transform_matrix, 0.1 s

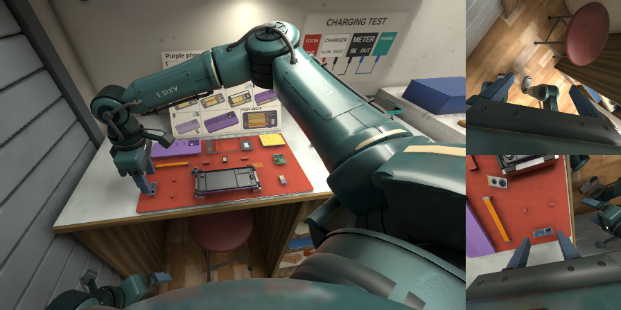R 489 -66 915, 0 0 -100, -88 47 0, 54. L 325 54 689, 10 -38 -92, 4 -92 38, 110. Base. Head -37 42. Camera 96 -50 1290, 60 -45 -67, -60 -80 0
right matrix: -0.473 -0.881 -0.002 0.489 -0.881 0.473 0.004 -0.066 -0.002 0.003 -1.000 0.915; gripper: 0.054
left matrix: 0.994 0.038 0.102 0.325 0.074 -0.923 -0.377 0.054 0.080 0.382 -0.921 0.689; gripper: 0.110
base: 0.000 0.000 0.000
head: -0.639 0.728

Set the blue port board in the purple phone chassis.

right matrix: -0.474 -0.881 -0.001 0.489 -0.881 0.474 0.004 -0.066 -0.003 0.002 -1.000 0.913
left matrix: 0.994 0.038 0.102 0.325 0.074 -0.923 -0.376 0.054 0.080 0.382 -0.921 0.689
head: -0.638 0.728
